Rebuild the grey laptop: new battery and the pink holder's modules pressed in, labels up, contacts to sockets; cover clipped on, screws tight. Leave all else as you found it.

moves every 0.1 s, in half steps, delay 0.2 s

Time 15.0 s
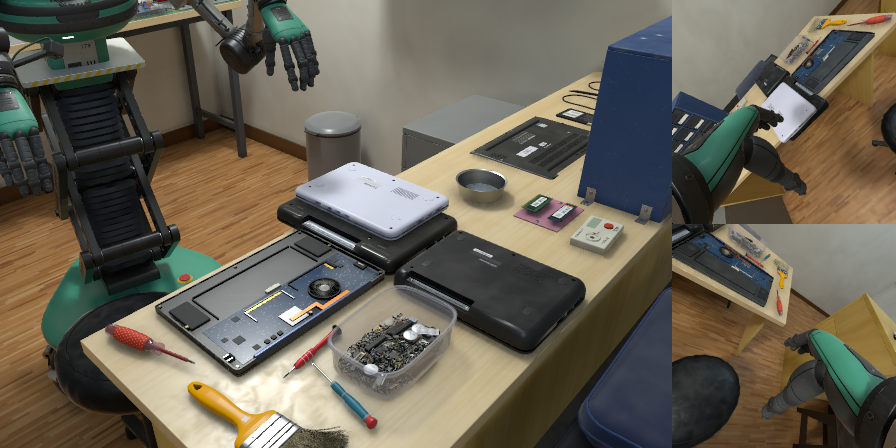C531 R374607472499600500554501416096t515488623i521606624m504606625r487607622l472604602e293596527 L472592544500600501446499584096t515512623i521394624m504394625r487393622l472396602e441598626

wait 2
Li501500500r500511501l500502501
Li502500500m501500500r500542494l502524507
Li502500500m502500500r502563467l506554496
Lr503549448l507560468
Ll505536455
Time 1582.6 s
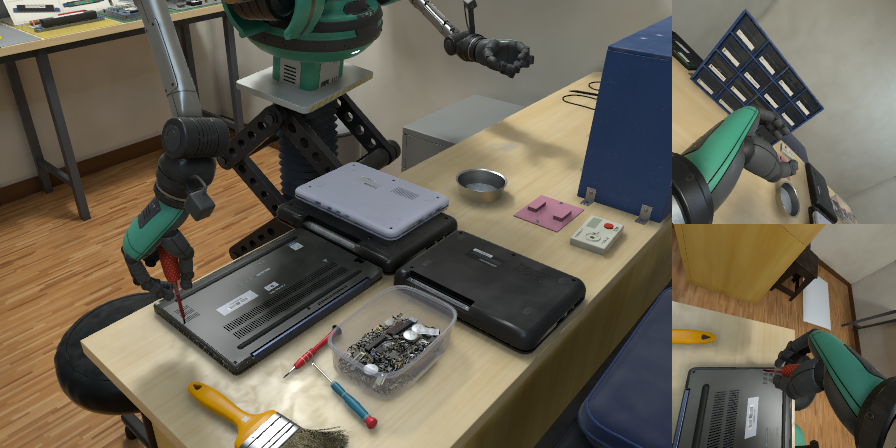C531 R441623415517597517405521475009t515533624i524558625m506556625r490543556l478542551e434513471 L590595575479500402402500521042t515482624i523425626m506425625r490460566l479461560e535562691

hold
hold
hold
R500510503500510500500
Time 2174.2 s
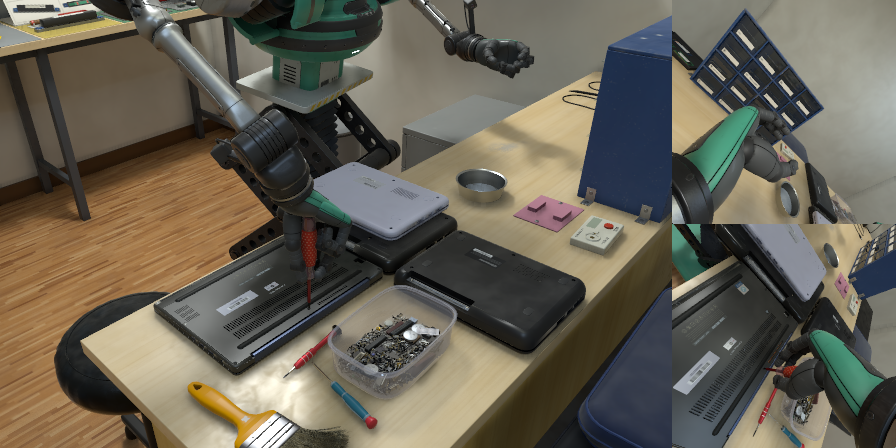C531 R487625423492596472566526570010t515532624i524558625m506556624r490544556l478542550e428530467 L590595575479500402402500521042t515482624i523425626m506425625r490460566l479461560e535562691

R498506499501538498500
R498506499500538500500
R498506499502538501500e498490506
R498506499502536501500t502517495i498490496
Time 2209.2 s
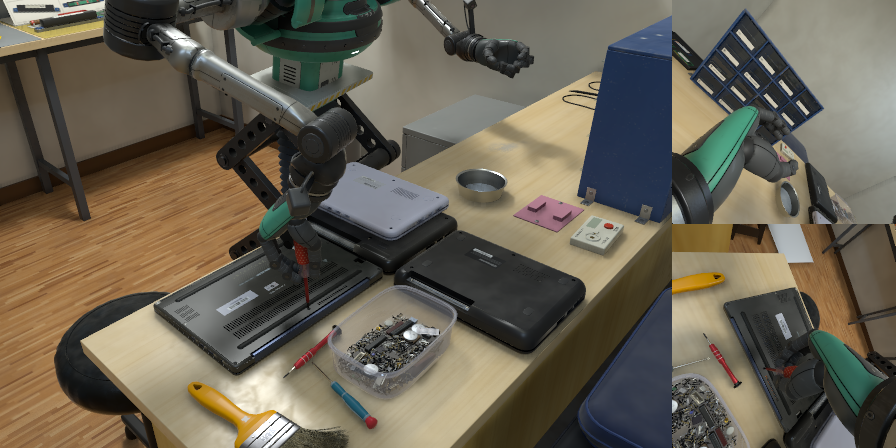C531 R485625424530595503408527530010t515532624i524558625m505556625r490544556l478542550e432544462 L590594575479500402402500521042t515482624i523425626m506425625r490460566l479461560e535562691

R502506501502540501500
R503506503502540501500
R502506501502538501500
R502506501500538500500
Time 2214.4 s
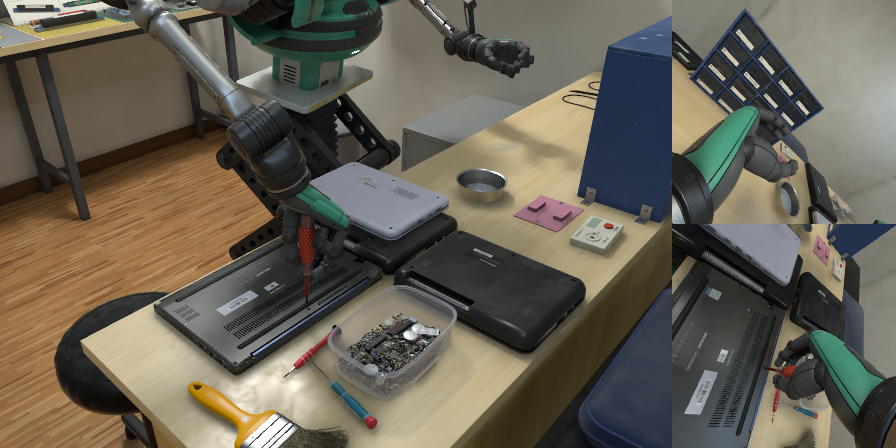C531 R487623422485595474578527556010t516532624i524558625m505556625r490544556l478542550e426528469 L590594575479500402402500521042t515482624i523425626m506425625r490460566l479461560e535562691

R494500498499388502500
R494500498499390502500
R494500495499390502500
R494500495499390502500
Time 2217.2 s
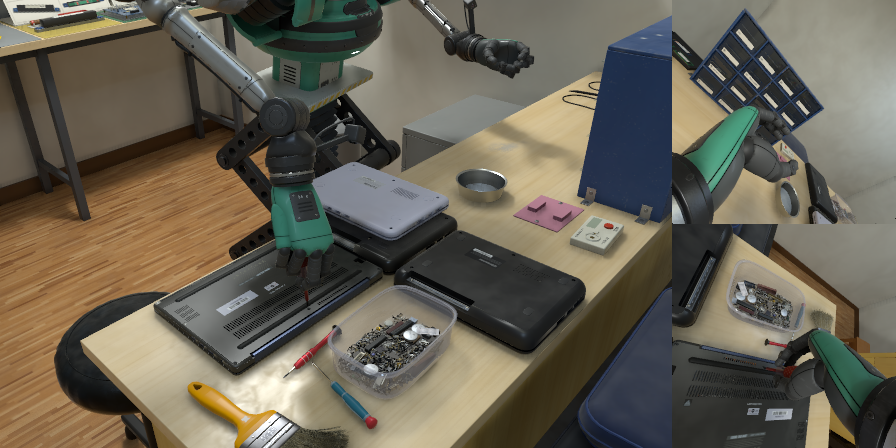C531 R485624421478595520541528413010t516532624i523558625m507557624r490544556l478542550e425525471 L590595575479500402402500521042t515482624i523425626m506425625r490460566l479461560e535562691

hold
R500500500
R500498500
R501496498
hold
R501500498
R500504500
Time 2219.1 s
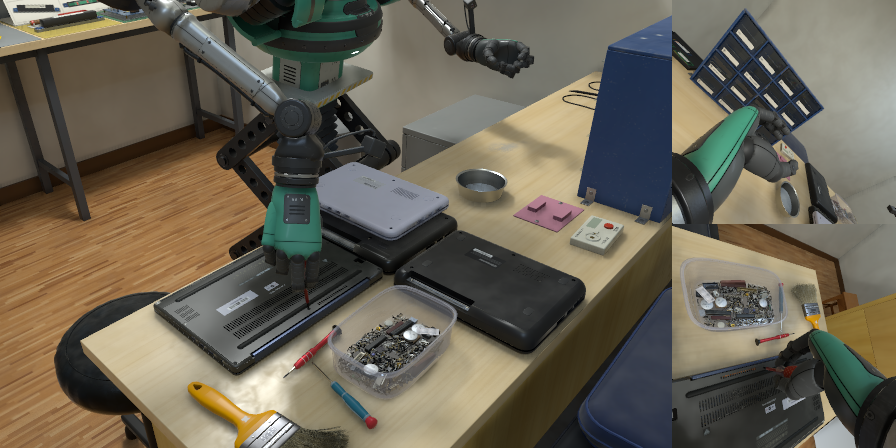C531 R485625421489595528499528404010t515532624i523558625m507556624r490544556l478542550e426528469 L590595575479500402402500521042t515482624i523425626m506425625r490460566l479461560e535562691

R499504502502538501500
R499504502502538501500
R497504503502538501500
R497506503502536501500
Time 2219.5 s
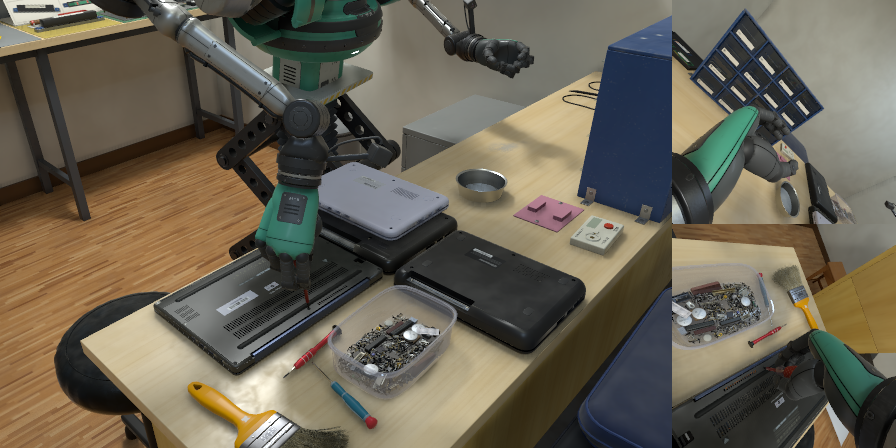C531 R485625422497596529473528408010t515532624i523558625m507556624r490544556l478542550e427530468 L590594575479500402402500521042t515482624i523425626m506425625r490460566l479461560e535562691

R499506502502524501500
hold
hold
R500504503500514500500
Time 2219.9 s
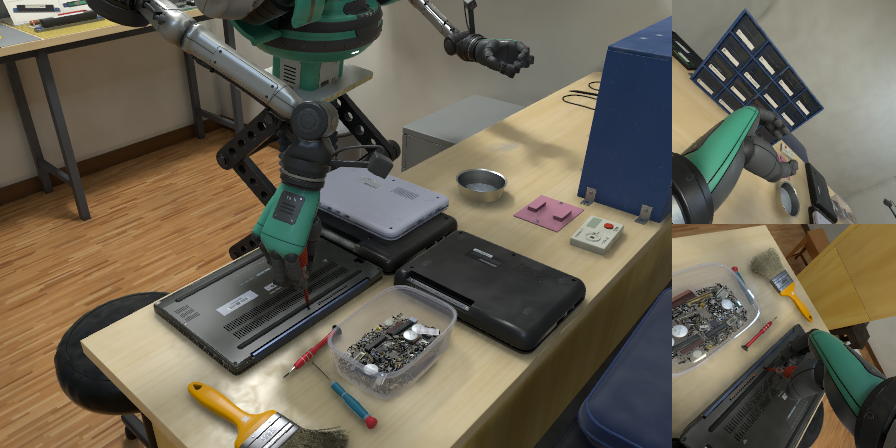C531 R485625422504595530452528417010t515532624i523558625m507556624r490544556l478542550e428533466 L590595575479500402402500521042t515482624i523425626m506425625r490460566l479461560e535562691

R500504503500530500500
R499506502500538500500
R499506502502538501500
R500504503502538501500i499490496m499495498
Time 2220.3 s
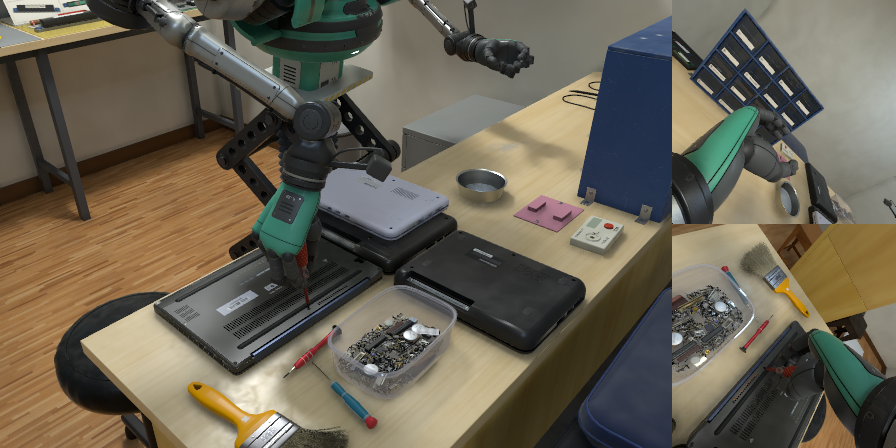C531 R485625422507596529443528423010t515532624i523558625m507557624r490544556l478542550e429534466 L590595575479500402402500521042t515482624i523425626m506425625r490460566l479461560e535562691

R500506503500538500500
R499506504500538500500
R499506504503538500500
R500506503503538500500
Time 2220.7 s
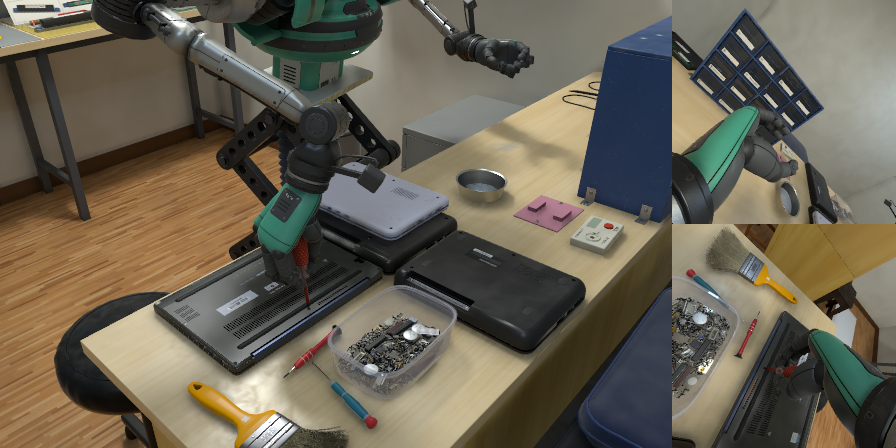C531 R485625423515596525424527441010t515532624i524558625m506556624r490544556l478542550e430537465 L590595575479500402402500521042t515482624i523425626m506425625r490460566l479461560e535562691

R500504503500538500500
R500504503500538500500
R500506503502538501500
R500504503502538501500
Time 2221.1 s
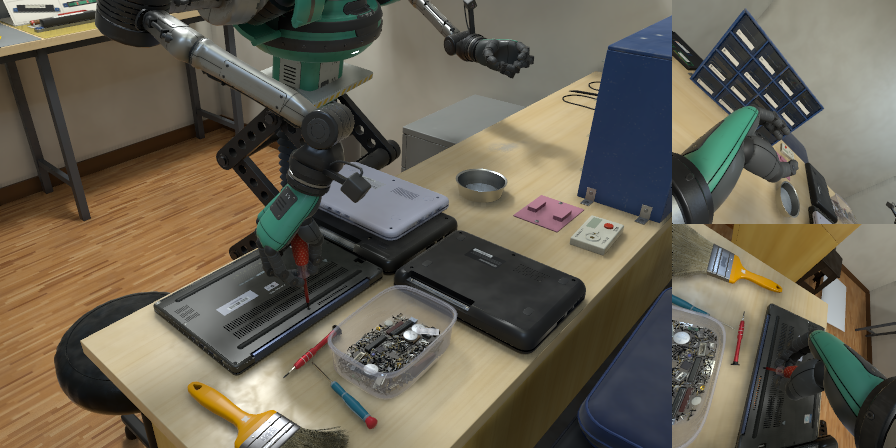C531 R485625423521596521411528465010t515532624i524558625m506556624r490544556l478542550e430539464 L590595575479500402402500521042t515482624i523425626m506425625r490460566l479461560e535562691

R500504503500534500500
R500506503501522498500
hold
hold
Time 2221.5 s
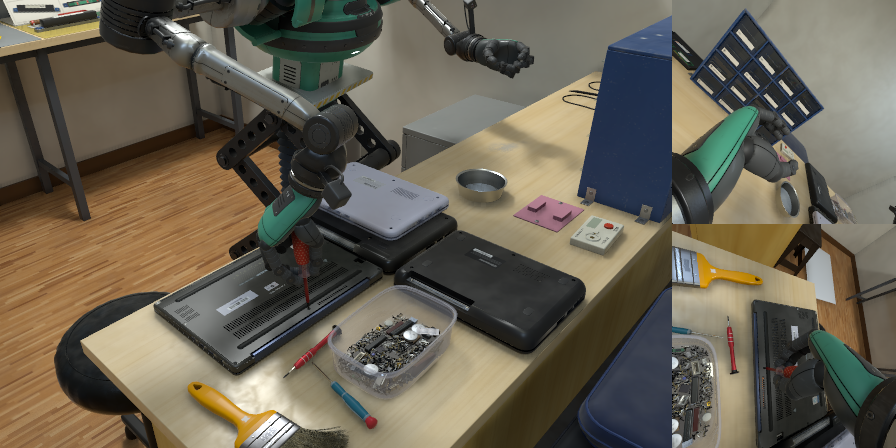C531 R485625424526596514404527489010t515532624i524558625m506556624r490544556l478542550e431542463 L590595575479500402402500521042t515482624i523425626m506425625r490460566l479461560e535562691

R502504501502516501500
R502504501502530501500
R500504503500536500500
R502504504500538500500
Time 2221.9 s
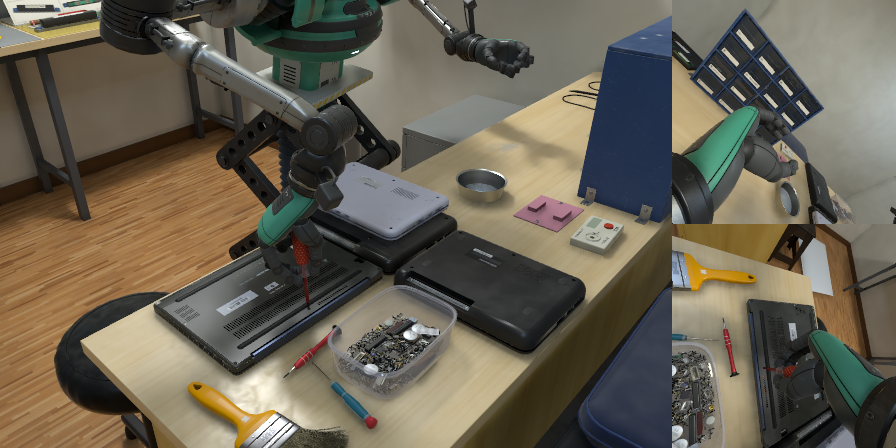C531 R485625424527595512404528497010t515533624i524558625m506556624r490544556l478542550e431542463 L590594575479500402402500521042t515482624i523425626m506425625r490460566l479461560e535562691

R500504503500538500500t502516495
R502504501502538501500
R502504501502538501500
R502504501500538500500
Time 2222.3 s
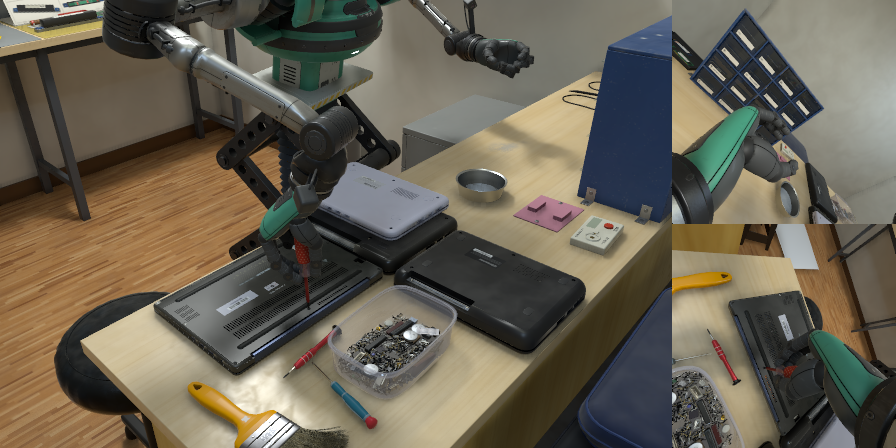C531 R485625424529596504407528523010t515532624i524558625m506556624r490544556l478542550e432543463 L590594575479500402402500521042t515482624i523425626m506425625r490460566l479461560e535562691

R502504501501538498500
R502504501501540498500
R502506501502538501500
R502506501502538501500
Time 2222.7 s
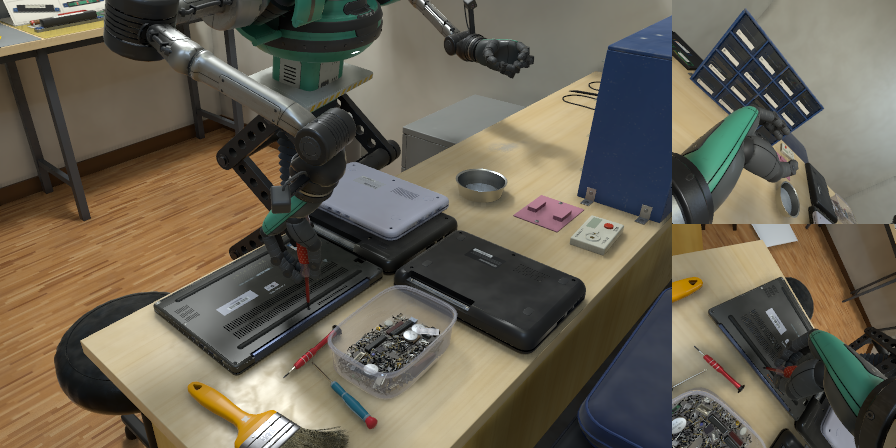C531 R486625424529596496416528547010t515533624i524558625m506556624r490544556l478542550e432544462 L590594575479500402402500521042t515482624i523425626m506425625r490460566l479461560e535562691

R502506501500538500500
R502506501500536500500
R500506500500524500500
hold
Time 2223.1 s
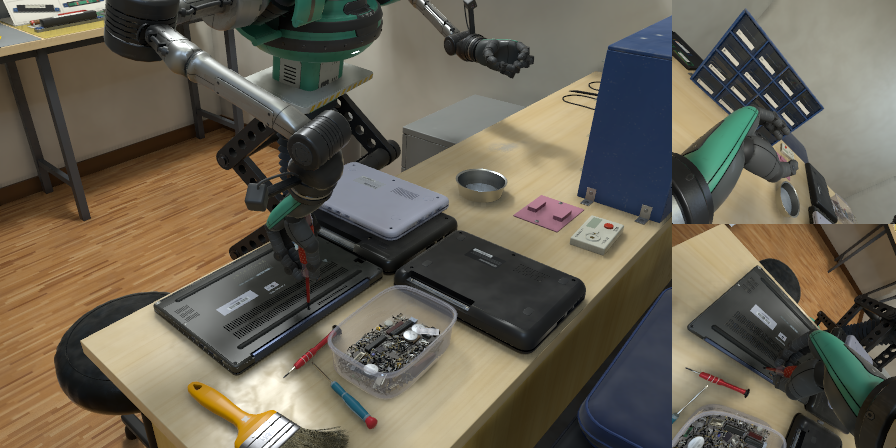C531 R486625424527596488433528569010t516533624i524558625m506556624r490544556l478542550e432544463 L590595575479500402402500521042t515482624i523425626m506425625r490460566l479461560e535562691

hold
R501506498502514501500
R501506498502530501500
R503506500501538498500
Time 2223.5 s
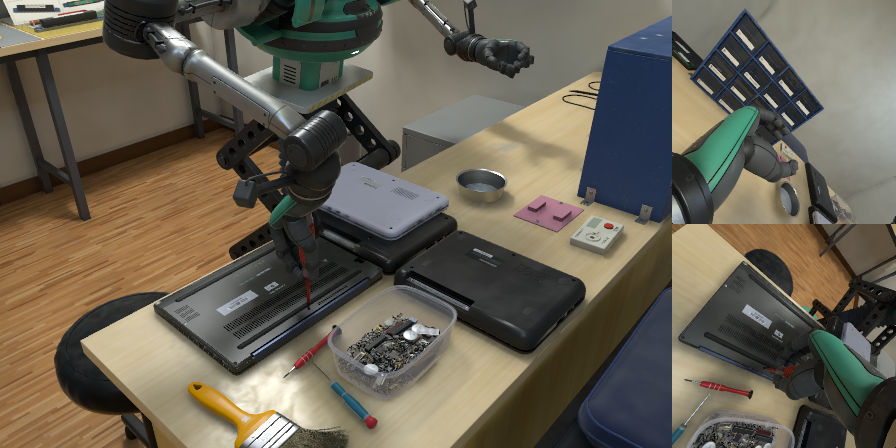C531 R486625424526595485440528575010t516533624i524558625m506556624r490544556l478542550e432543463 L590595575479500402402500521042t515482624i523425626m506425625r490460566l479461560e535562691

R503506500500538500500
R503506500500538500500
R501506498500538500500
R501506498503538500500
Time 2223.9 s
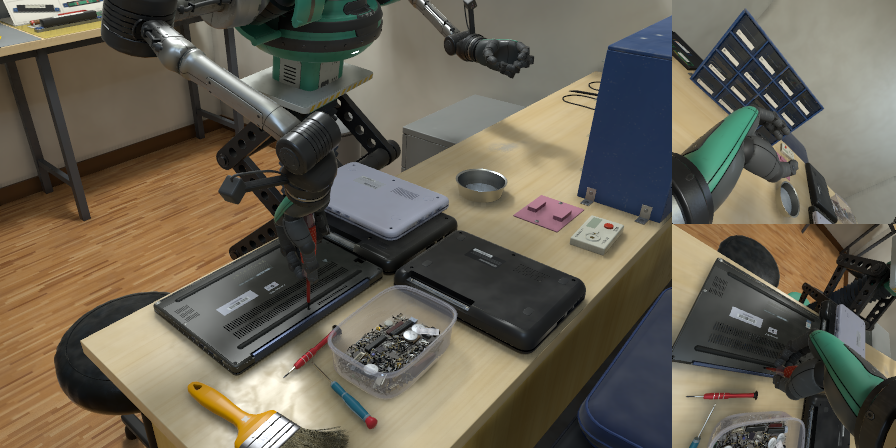C531 R487625424521596479460528587010t516533624i524558625m506556624r490544556l478542550e432543463 L590594575478500402402500522042t515482624i523425626m506425625r490460566l479461560e535562691

R501506498503538500500
R501506498500538500500
R500506500500538500500
R501506498500538500500e495496503
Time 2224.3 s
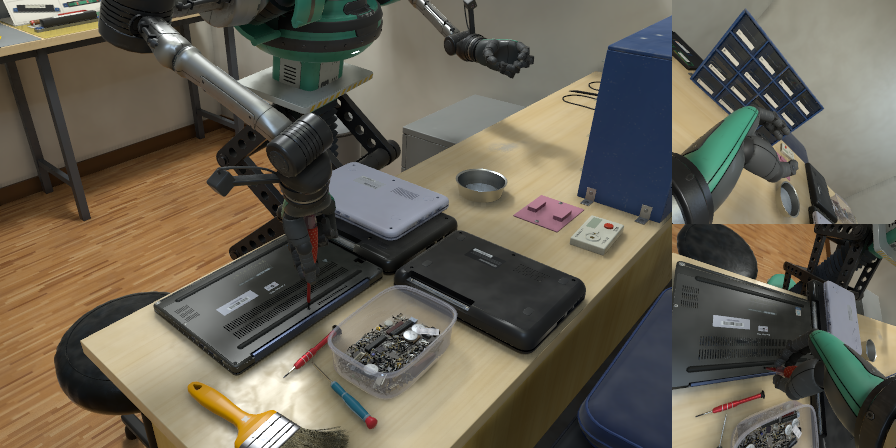C531 R487625424515596475486527595009t516533624i524558625m506556624r490544556l478542550e431541463 L590595575479500402402500521042t515482624i523425626m506425625r490460566l479461560e535562691

R501506498502538501500
R501506498502538501500
R501506498500536500500
R500506500500522500500
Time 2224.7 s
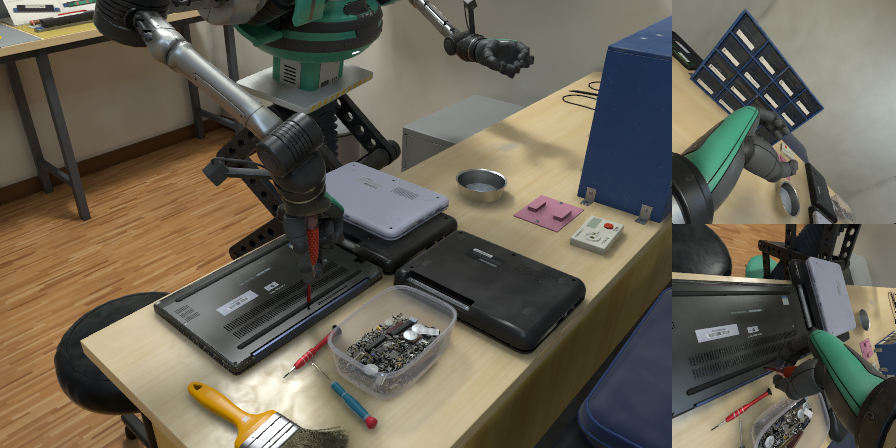C531 R487625424507596472512528595010t516533624i524558625m506556624r490544556l478542550e430539464 L590595575479500402402500521042t515482624i523425626m506425625r490460566l479461560e535562691

hold
R497506500501502498500
hold
hold
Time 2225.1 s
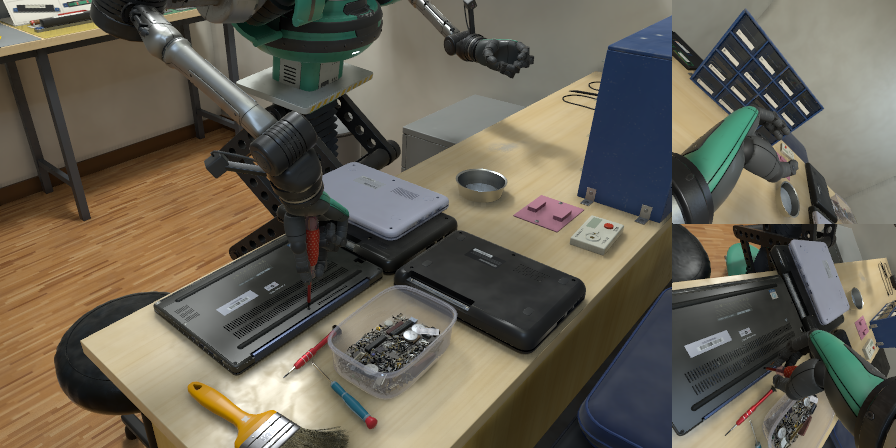C531 R488625423502596470528528592010t516533624i524558625m506556624r490544556l478542550e429537465 L590594575479500402402500521042t515482624i523425626m506425625r490460566l479461560e535562691

R500506500502514501500
R501506498502530501500
R500504497500538500500
R500504497500538500500
